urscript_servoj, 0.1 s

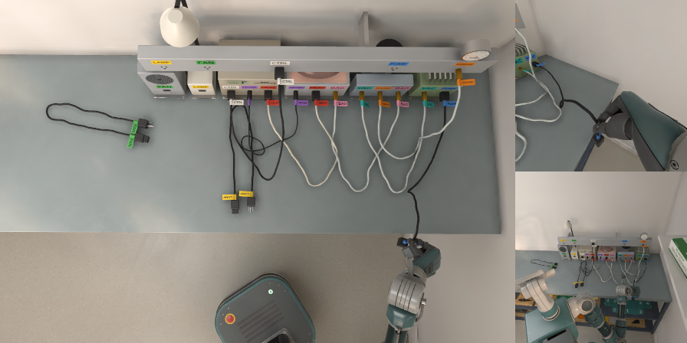R joints -38 12 70 135 15 -86 80, 135 -573 982, 42 -20 -89, -41 -91 1, 0, tips 16 41 126, 16 55 127, 7 45 63, -10 43 56, -22 42 51. Torso joints 761. Base. Camera 420 -220 2125, 11 -8 -99, -54 -84 0
servoj([-0.6631, 0.2089, 1.2192, 2.3601, 0.2679, -1.5087, 1.3993])
rq_move(255)
set_thumb([0.016, 0.041, 0.126])
set_index([0.016, 0.055, 0.127])
set_middle([0.007, 0.045, 0.063])
set_ring([-0.010, 0.043, 0.056])
set_little([-0.022, 0.042, 0.051])
set_torso([0.761])
set_base([0.000, 0.000, 0.0000])

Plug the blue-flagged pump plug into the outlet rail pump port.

servoj([-0.6674, 0.2435, 1.2607, 2.4106, 0.3896, -1.4993, 1.3466])
set_thumb([0.018, 0.068, 0.115])
set_index([0.021, 0.030, 0.116])
set_middle([0.007, 0.044, 0.063])
set_ring([-0.010, 0.042, 0.056])
set_little([-0.021, 0.041, 0.051])
set_base([0.000, 0.000, 0.0002])
